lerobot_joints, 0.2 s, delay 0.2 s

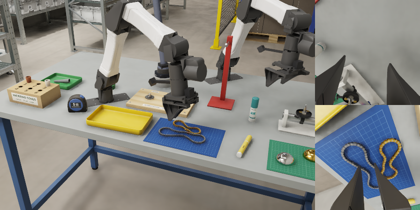R joints 26 20 94 55 91 -2, 386 -149 57, 16 6 -98, -46 89 -2, 24. L joints 0 23 78 78 88 2, 395 295 116, 2 -3 -100, -3 100 -3, 75. Camera 1211 -577 590, -81 36 -47, 41 91 1
{"right_j1.pos": 25.5, "right_j2.pos": 20.4, "right_j3.pos": 94.2, "right_j4.pos": 55.4, "right_j5.pos": 91.0, "right_j6.pos": -2.1, "right_grip.pos": 32, "left_j1.pos": -0.3, "left_j2.pos": 22.7, "left_j3.pos": 78.3, "left_j4.pos": 77.8, "left_j5.pos": 88.2, "left_j6.pos": 1.5, "left_grip.pos": 100}

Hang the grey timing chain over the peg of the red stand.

{"right_j1.pos": 25.6, "right_j2.pos": 20.8, "right_j3.pos": 95.3, "right_j4.pos": 53.8, "right_j5.pos": 91.1, "right_j6.pos": -1.9, "right_grip.pos": 32, "left_j1.pos": -0.3, "left_j2.pos": 22.7, "left_j3.pos": 78.3, "left_j4.pos": 77.8, "left_j5.pos": 88.2, "left_j6.pos": 1.5, "left_grip.pos": 100}
